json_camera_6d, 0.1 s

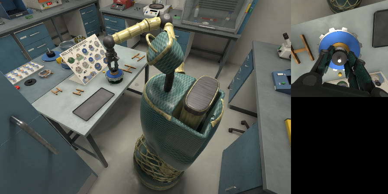R -275 -246 1189, -3 67 74, -83 40 -40, 40. Base. Camera 837, 2 -68 -74
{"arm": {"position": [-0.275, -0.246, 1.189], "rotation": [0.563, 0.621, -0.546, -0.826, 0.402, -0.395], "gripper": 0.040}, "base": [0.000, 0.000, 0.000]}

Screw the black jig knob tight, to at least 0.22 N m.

{"arm": {"position": [-0.274, -0.246, 1.189], "rotation": [0.230, 0.725, -0.649, -0.973, 0.154, -0.172], "gripper": 0.029}, "base": [0.000, 0.000, 0.000]}
